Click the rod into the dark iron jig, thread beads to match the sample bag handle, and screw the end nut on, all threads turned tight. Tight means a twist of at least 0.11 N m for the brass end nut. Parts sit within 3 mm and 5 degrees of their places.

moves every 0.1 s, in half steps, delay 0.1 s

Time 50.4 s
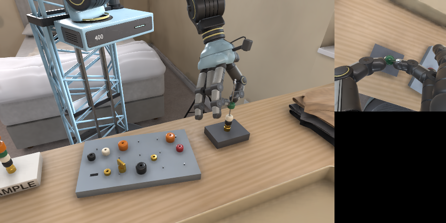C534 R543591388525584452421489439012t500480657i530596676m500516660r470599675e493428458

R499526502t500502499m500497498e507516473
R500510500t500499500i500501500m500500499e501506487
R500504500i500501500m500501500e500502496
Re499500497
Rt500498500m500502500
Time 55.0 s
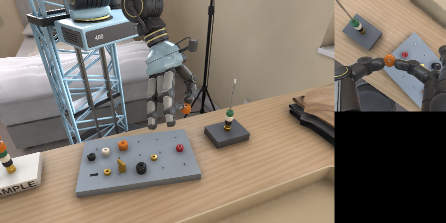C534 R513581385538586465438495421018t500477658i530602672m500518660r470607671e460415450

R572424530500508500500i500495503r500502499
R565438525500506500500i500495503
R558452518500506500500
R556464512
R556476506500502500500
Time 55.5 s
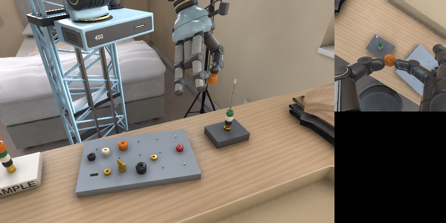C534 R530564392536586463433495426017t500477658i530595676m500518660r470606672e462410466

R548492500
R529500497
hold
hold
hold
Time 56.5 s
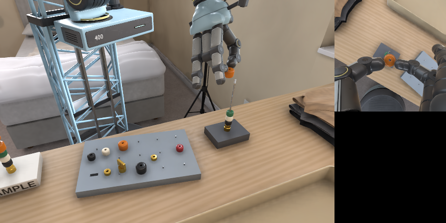C534 R540562390536584460433493426017t500477658i530594677m500518660r470606672e470412470

R514502488491500496500e530510512
R506506492494500498500e518508503
R502512496e514506497
R502520501
R499530502
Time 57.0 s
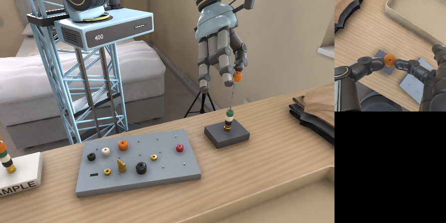C534 R543564388537582456433490426017t500477658i530594677m500518660r470606672e475414470

R497548501
R500562500
R500574500
R500580500
R499568502
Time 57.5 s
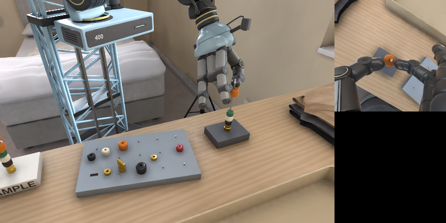C534 R543579388537582456433490426017t500477658i530594677m500518660r470606672e488423463

R498546499t500505498m500493497
R498524499t500502499m500497499r500501500
Rt500499500m500501500
R500502500
Rt500498500m500501500r500500501
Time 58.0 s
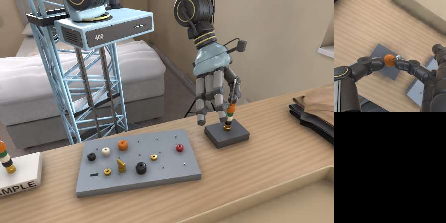C534 R543588388537581455433490426018t500477658i530594677m500519661r470606671e492427460

Rt500497500i500509496m500504500r500505497
Rt500497500i500517491m500505500r500511492
Rt500498500i500522486r500512491
R497500503t500503500i500522484m500497500r500514489
R482498516i500514489m500497499
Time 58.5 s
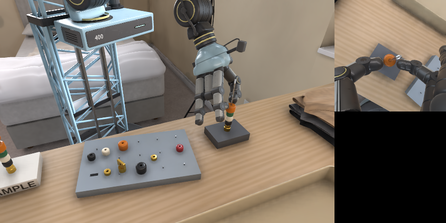C534 R542588388537581455433490426026t500474658i530613666m500523661r470616664e492427460

R461494527500498500500t500505499i500503498m500494498r500504497
R435498510502494501500t500502500i500503497m500498500r500504496e473486491
R417508481502490501500t500500499i500501499m500498499r500502498e474496470
R413516459504488502500t500499500i500503497m500501501r500503498e479504457
R414516456504490502500t500501500e478508448
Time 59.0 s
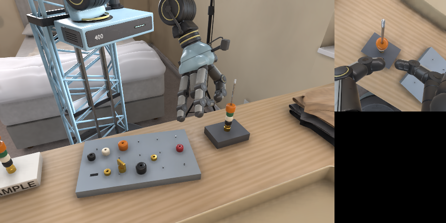C534 R528589388539582458437490423017t500478657i530623658m500518659r470624658e487425456

R415514454504490502500i500501499e468508437
R414516451504490500500e456508430
R410516450503490499500e446510426
R410516450502490501500e444512427
R410516450504490502500e443514429
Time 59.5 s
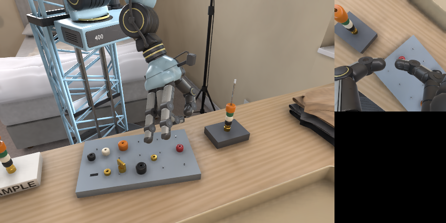C534 R505593376542583463445492417017t500479658i530625657m500519660r470624658e476428438

R411518448504488502500e444516431
R409516447503488499500e444518436
R409516449503490499500
R409516449502490501500
R411516448504490502500
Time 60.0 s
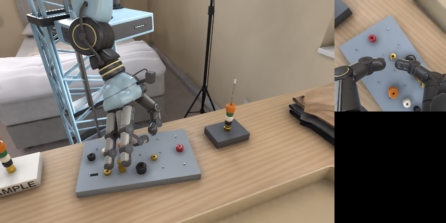C534 R482598362545584470453493412017t500479658i530625657m500519660r470624658e461433421

R411516448504490502500
R413516449502490501500
R430522460502492501500
R456530475
R480526490500498500500
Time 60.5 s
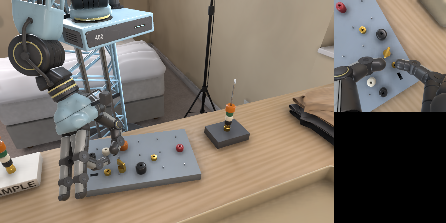C534 R461603350547585476461495408017t500479658i530625657m500519660r470624658e451441408

R493512497
hold
hold
R502502501
R501510498e509510493
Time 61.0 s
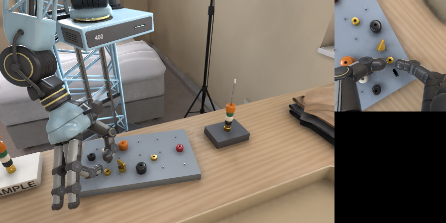C534 R459605349547585476462495408017t500479658i530625657m500519660r470624658e451442407

R500518496
R500522496
R498520499t500501500m500498500
R500512500t500505500m500495500
Rm500495500
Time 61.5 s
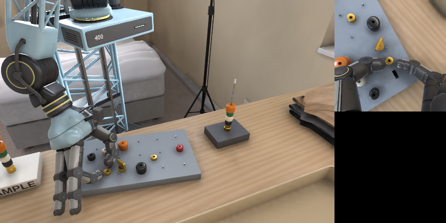C534 R459610348547585476462495408015t500479658i530625657m500518660r470624658e453446404

Rm500495500
Rt500499500m500499499
Rt500500499i500498502m500496498r500499500
Rt500502498i500494505m500494496r500496503
R500498500t500504497i500493506m500493496r500493506
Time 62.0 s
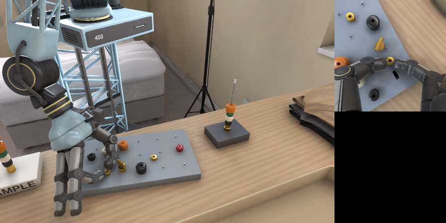C534 R459610348547585476462495408010t500481658i530624658m500515660r470621660e453446404

R500482500i500492506r500493505
R503462503500502500500t500505498i500492506m500493497r500494504
R515442511500504500500i500492506r500495504
R535434519500506500500i500492505r500492505
R558440533500506500500t500505497i500492505
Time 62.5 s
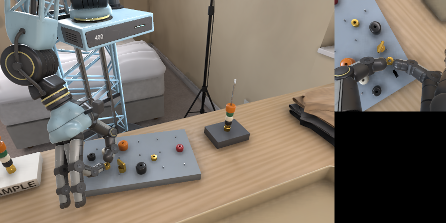C534 R461601349547585475460495409009t500482658i530612667m500515660r470611668e453437412

R574452542499508502500i500492505
R582458547500508500500i500492505r500495502
R586458549500508500500i500492504r500495502
R584458548500508500500i500493503r500495502
R584460548500506500500i500494502r500494503
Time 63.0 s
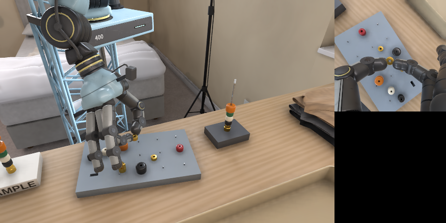C534 R481589361544585471453494412009t500482658i530599674m500515660r470600674e459425431

R582460547502506501500
R582460547502506501500
R584458548500506500500
R584458548498508499500e513472568
R582458547500508500500e512476566
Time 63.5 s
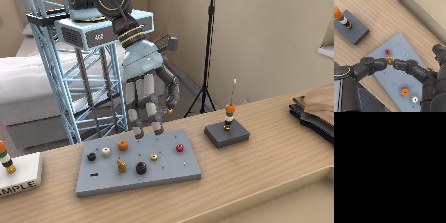C534 R503578374542585469448495415009t500482658i530594676m500515660r470595676e461416449

R582460547500506500500e504478558
R583460545500506500500
R582460547500508500500
R586466542500508500500
R585472535
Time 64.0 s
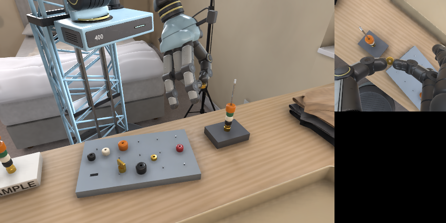C534 R525567387540585466441495419009t500482658i530594676m500515660r470595676e462411462

R571486521500502500500
R553496509
R530502502
R511500500
hold
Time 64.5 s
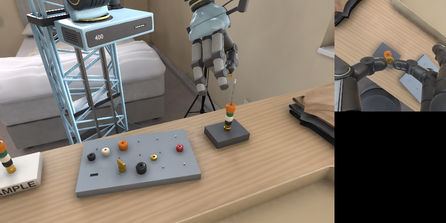C534 R539565390539585465440495420009t500482658i530594676m500515660r470595676e465412462

hold
R513502490
R523504481
R520508484
R509508493
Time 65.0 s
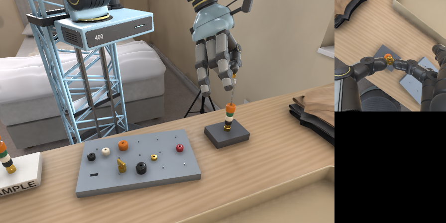C534 R542566388539585465440495420009t500482658i530594676m500515660r470595676e466414459

R503510499
R500516500
R498532499
R499548502
R500564500
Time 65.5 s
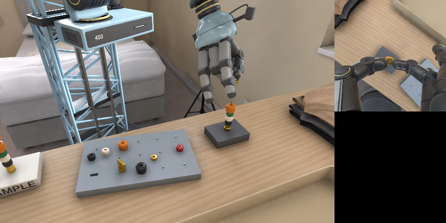C534 R542571388539585465440495420009t500482658i530594676m500515660r470595676e476417461

R500570500
R498560499
R498540499t500504498m500495498
R498520499t500501499m500498499
R498508499t500499500m500501500
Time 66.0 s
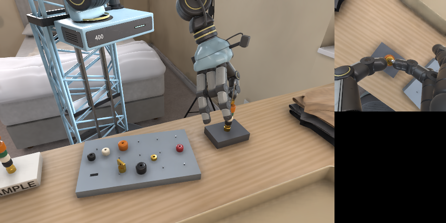C534 R543586388539585465440495420009t500482658i530594676m500515660r470595676e492426462

hold
R500500500t500498500m500502500
hold
Rt500496500i500510495m500504500r500510495
Rt500494500i500516492m500507500r500517491
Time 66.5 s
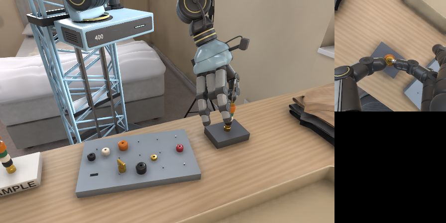C534 R543586388539585465440495420014t500480658i530596675m500517660r470597675e492426462

Rt500494500i500522488m500507500r500522486
Ri500515490
Ri500512490r500512490
R497500503500502500500i500505496r500508494
R479496515500506500500i500505496
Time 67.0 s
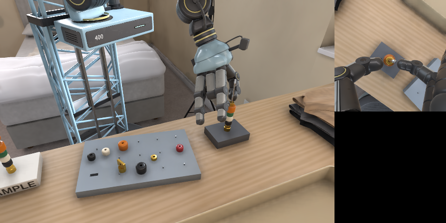C534 R542586388539585465440495420026t500474658i530617664m500524660r470622659e492426462

R457494525500510500500r500503498
R432500517500522500500i500505496
R418510498500532500500i500505496
R413518481499538502500e529514525
R409518473499540502500e532518516
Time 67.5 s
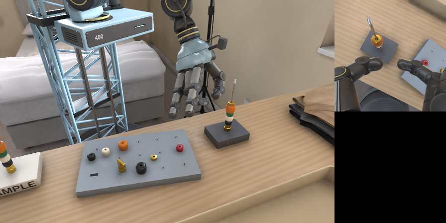C534 R525588389531585458424496435027t500473658i530624658m500524660r470624658e494426469

R408518472499540502500e528518505
R406518472499540502500i500502498e526520496
R406518472499540502500e525522491
R408518472499540502500e523522486
R408520472501540503500i500503497e521524481
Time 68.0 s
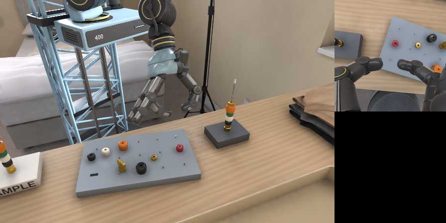C534 R500592382514585450406496466027t500473658i530623659m500524660r470624658e500430467

R408518470501540503500e519524475
R408518470499540502500e518524468
R410518471499538502500e513524464
R410518471499538502500e510526461
R416518474500536500500e509526458
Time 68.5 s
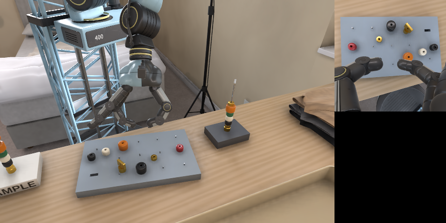C534 R475598374495586449400495501027t500473658i530622659m500524660r470624658e502436457

R440524482500526500500e514530462
R465530490501514503500
R486522496501506503500
hold
hold
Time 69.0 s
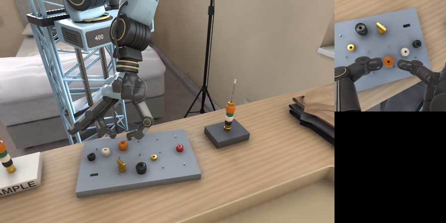C534 R466603371488586451401495515027t500473658i530622659m500524660r470624658e505441450

hold
R503512503
R504522506
R503526503
R502522501t500502500i500502498m500498500
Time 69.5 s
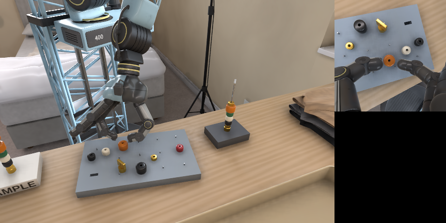C534 R467606372488586451401495514027t500473658i530622659m500524660r470624658e508445449

R500514500t500505500m500495500
R500506500m500495500
Rt500504500m500495500
Rt500499500m500498500
Rt500500499m500497498
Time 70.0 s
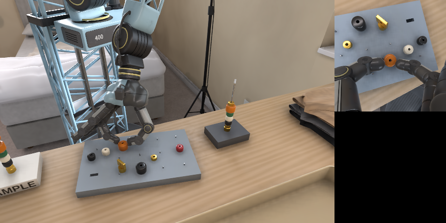C534 R467608372488586451401495514019t500477658i530621660m500520661r470624658e509447448

Rt500502498i500499500m500494497r500497502
R500498500t500504497i500495504m500493496r500493506
R500482500500498500500i500493506r500490508
R504462502500496500500t500505498i500494504m500492497r500492506
R515442506500488500500i500495503r500494504
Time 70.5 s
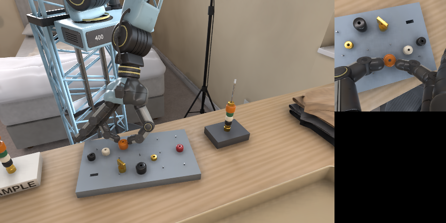C534 R467604372489586450401495513019t500476658i530612667m500519660r470611668e506443450

R531434513500480500500i500496503e461436553
R555438519500476500500i500492505
R574446524500476500500i500494504m500492496r500502498
R584452528500476500500i500498501
R585454531500476500500i500498501
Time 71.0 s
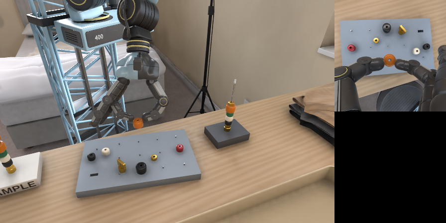C534 R483589377499586449400495493019t500476658i530605672m500519660r470603673e497428466

R585454529500476500500
R584454526500476500500
R584452528500476500500i500497501
R584452528501476498500
R585454529501474498500i500497501
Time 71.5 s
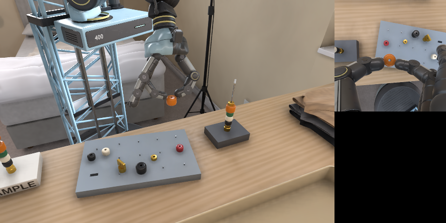C534 R505576385510586450404494471019t500476658i530601674m500519660r470602674e488419480

R584454526501474498500i500496502
R586454527500476500500i500495502
R584454528500476500500
R586460523501476498500
R583468515501480498500
